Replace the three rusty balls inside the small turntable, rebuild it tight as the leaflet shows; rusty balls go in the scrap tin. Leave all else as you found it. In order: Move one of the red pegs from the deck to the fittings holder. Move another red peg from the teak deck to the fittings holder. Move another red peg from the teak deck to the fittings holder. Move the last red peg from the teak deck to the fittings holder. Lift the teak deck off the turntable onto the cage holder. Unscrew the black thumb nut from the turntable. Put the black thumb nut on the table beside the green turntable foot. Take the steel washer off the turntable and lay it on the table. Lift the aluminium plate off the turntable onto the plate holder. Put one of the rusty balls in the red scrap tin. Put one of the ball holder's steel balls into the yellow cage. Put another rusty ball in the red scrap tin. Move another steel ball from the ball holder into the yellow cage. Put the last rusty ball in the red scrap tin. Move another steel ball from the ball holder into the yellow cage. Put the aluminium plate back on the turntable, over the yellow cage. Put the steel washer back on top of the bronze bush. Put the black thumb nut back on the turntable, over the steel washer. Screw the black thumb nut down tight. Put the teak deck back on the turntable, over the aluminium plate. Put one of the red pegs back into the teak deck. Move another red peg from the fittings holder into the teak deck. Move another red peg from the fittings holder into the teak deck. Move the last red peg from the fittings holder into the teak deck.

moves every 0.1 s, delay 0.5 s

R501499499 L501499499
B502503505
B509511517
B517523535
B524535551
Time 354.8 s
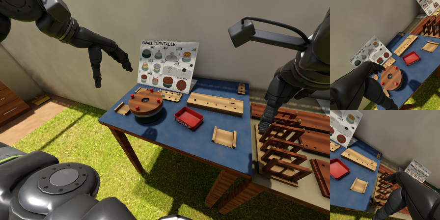C543 R554551299500600500560500580096t515488623i521606624m504606625r487607622l472604602e601513229 L455539335500600500440500420096t515512623i521394624m504394625r487393622l472396602e380523277 E538536

B529543562
B533548569
B533549572
B531546568
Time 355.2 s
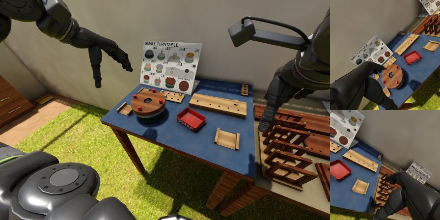C542 R554551299499600501560500580096t515488623i521606624m504606625r487607622l472604602e601513229 L455539335500600501440500420096t515512623i521394624m504394625r487393622l472396602e381523279 E538536

B527540559
B521530545
B513519528
hold
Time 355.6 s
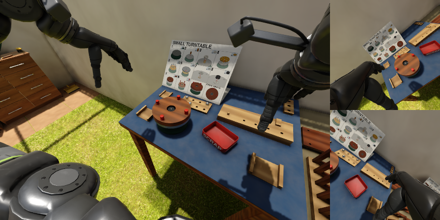C543 R554551299500600500560500580096t515488623i521606624m504606625r487607622l472604602e602512223 L455539335500600500440500420096t515512623i521394624m504394625r487393622l472396602e383523276 E538536

hold
R501499497
hold
hold
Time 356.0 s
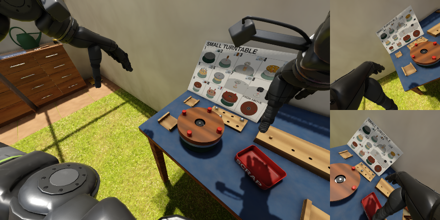C543 R554551298500600499560501580096t515488623i521606624m504606625r487607622l472604602e602512225 L455540334501600499440500420096t515512623i521394624m504394625r487393622l472396602e382523275 E538536

hold
hold
hold
hold
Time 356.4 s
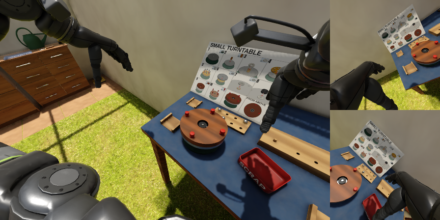C543 R554551298500600500560500580096t515488623i521606624m504606625r487607622l472604602e601513230 L455539334500600500440500420096t515512623i521394624m504394625r487393622l472396602e380523277 E538536

hold
hold
hold
hold
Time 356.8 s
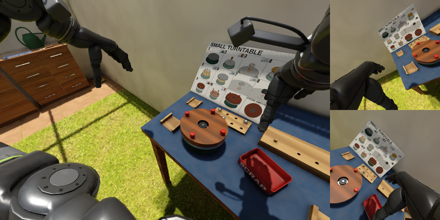C543 R554551298500600500560500580096t515488623i521606624m504606625r487607622l472604602e601512229 L455539335500600500440500420096t515512623i521394624m504394625r487393622l472396602e381523277 E538536

L499501501500499499500
L497503505499499498500e498509504
L495507509499498496500e496517507
L494510513498497495500e496522511
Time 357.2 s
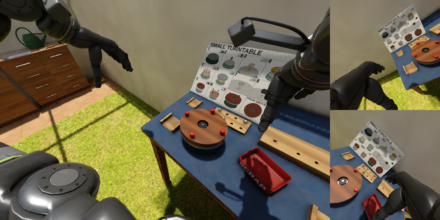C543 R554551299500600500560500580096t515488623i521606624m504606625r487607622l472604602e601512229 L455539335500600500440500420096t515512623i521394624m504394625r487393622l472396602e380523277 E538536

L495514516498497494500e497526513
L497517519497497494500e499529517
L501520521497498495500e501531521
L505522523497498495500e504531524
R501499499 L511523523497499496500e508530528
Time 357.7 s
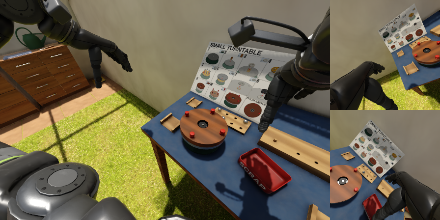C543 R554551299500600500560500580096t515488623i521606624m504606625r487607622l472604602e601512230 L454541336503600499441501419096t515512623i521394624m504394625r487393622l472396602e380526278 E538536

L517523523498500498500e512528531
L522521522499502500500e516522533
L526518522500502501500e518515532
L529514520501503503500e520509532
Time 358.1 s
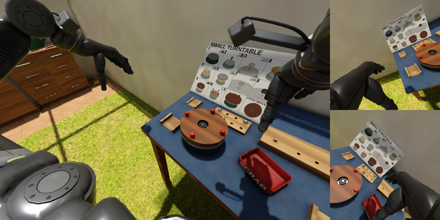C543 R554551298500600500560500580096t515488623i521606624m504606625r487607622l472604602e601512229 L453547343511599496444502417096t515512623i521394624m504394625r487393622l472396602e379537284 E538536

L529510517502503504500e521504530
L528507515503503506500e522502528
L525503513504502506500e520498524
L522501511504501506500
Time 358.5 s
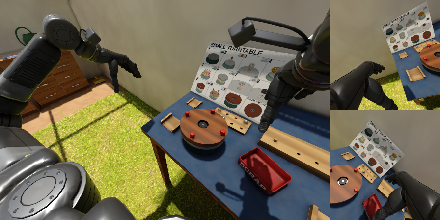C543 R554551298500600500560500580096t515488623i521606624m504606625r487607622l472604602e601512229 L458556352515599492444502417096t515512623i521394624m504394625r487393622l472396602e383547295 E538536

Re499499500 L518498508505501505500e514491514
Re499500501 L514498506504501505500e511490510
L509496505504500504500
L506498502
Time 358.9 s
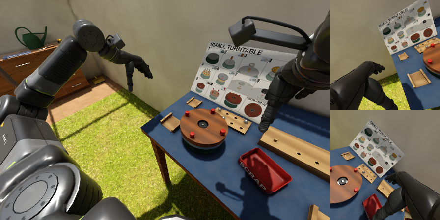C543 R554551298500600500560500580096t515488623i521606624m504606625r487607622l472604602e601512229 L468561360510599493441500419096t515512623i521394624m504394625r487393622l472396602e391550307 E538536

hold
hold
L500498499
hold
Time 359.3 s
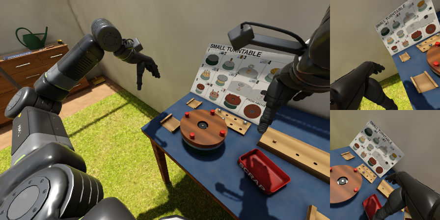C543 R554552299500600500560500580096t515488623i521606624m504606625r487607622l472604602e601513229 L475562365502600498440500420096t515512623i521394624m504394625r487393622l472396602e397548314 E538536

hold
hold
R499501498500500502500
R496503497499501504500
R492506496498501508500
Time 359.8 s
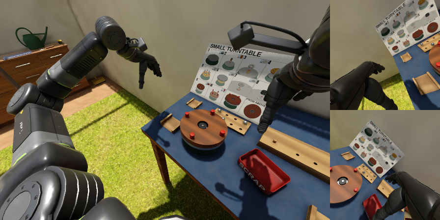C543 R554552299500600500560500580096t515488623i521606624m504606625r487607622l472604602e601513229 L477562366500600500440500420096t515512623i521394624m504394625r487393622l472396602e399547315 E538536

R488508496497502511500
R484511495496502514500e503509503
R480512493495503518500e502509503 Le499500500
R476513492493504521500e505511502
R473511490492506525500e506513502
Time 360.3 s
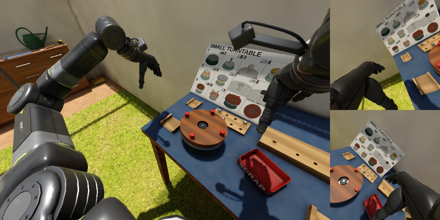C543 R553553299497600499561502580096t515488623i521606624m504606625r487607622l472604602e602513229 L477562366500600500440500420096t515512623i521394624m504394625r487393622l472396602e399547315 E538536

R469511488490507528500e507517503
R466508487488509531500e508521504
R464504487485511533500e508522505
R462498486483513535500e506522505
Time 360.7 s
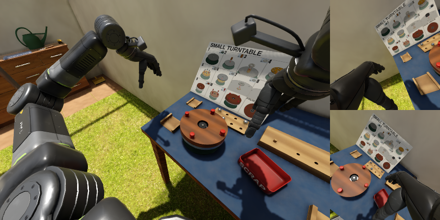C543 R548556297483599495561514578096t515488623i521606624m504606625r487607622l472604602e603516230 L476561365500600500440500420096t515512623i521394624m504394625r487393622l472396602e399547315 E538536

R462492486480515537500e507523503 L500499498
R463485486476517540500e508527502
R467478489472518541500e508528501
R471472492469519541500e508532501
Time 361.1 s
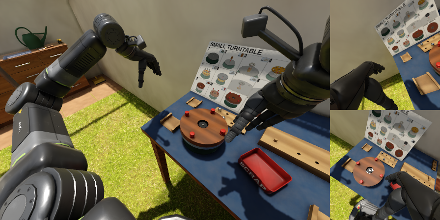C543 R534560292447584486556547568096t515488623i521606624m504606625r487607622l472604602e605521231 L476561365500600500440500420096t515512623i521394624m504394625r487393622l472396602e398546314 E538536

R477466497465519542500e507532500
R485461503460519543500e507534499
R495458509456519543500e506534497
R504460515452518543500e505535497
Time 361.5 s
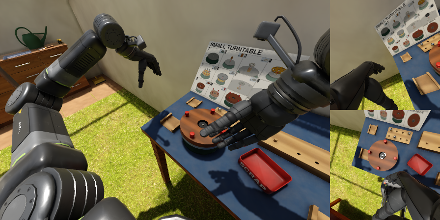C543 R518556287413545482535584541096t515488623i521606624m504606625r487607622l472604602e608530232 L476561365500600500440500420096t515512623i521394624m504394625r487393622l472396602e398546314 E538536

R509464521448516542500e503532497
R510472526443512540500e500529500
R509481529439508538500e498524503
R509492532436505536500e497522504
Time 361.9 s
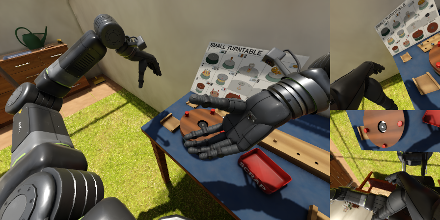C543 R508542287401488500488599494096t515488623i521606624m504606625r487607622l472604602e611542232 L476561365500600500440500420096t515512623i521394624m504394625r487393622l472396602e398546314 E538536

R509502535433503535500e496521504
R508510539432503533500e495514505
R503515543434506528500
R498516543440510520500
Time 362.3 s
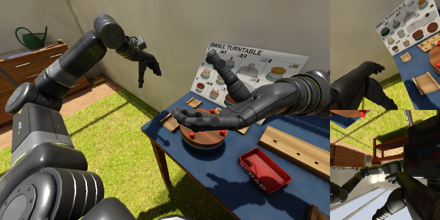C543 R511527296422454542437556446096t515488623i521606624m504606625r487607622l472604602e612553231 L476561365500600500440500420096t515512623i521394624m504394625r487393622l472396602e398546314 E538536

R496516539446513513500
R498517533450515511500
R501521527453518510500
R503524521455519510500e490475512
